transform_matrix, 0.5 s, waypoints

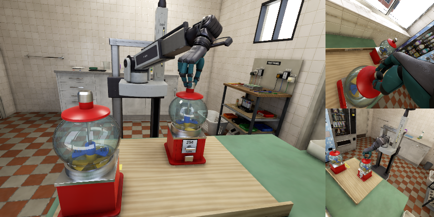R 679 188 311, 0 0 -100, 58 -81 0, 24, tips 15 28 122, 24 67 123, 6 68 123, -8 31 77, -18 32 69. Base. Camera 1234 -17 401, -93 17 -32, 16 98 6
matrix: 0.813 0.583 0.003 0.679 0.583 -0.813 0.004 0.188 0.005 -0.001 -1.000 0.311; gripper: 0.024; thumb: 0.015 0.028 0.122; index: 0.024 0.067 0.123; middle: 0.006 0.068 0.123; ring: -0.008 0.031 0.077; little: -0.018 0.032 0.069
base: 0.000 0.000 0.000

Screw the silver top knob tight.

matrix: 0.954 0.299 -0.004 0.680 0.299 -0.954 0.005 0.187 -0.002 -0.006 -1.000 0.310; gripper: 0.007; thumb: 0.019 0.061 0.106; index: 0.021 0.048 0.117; middle: 0.005 0.047 0.114; ring: -0.008 0.029 0.070; little: -0.016 0.030 0.060
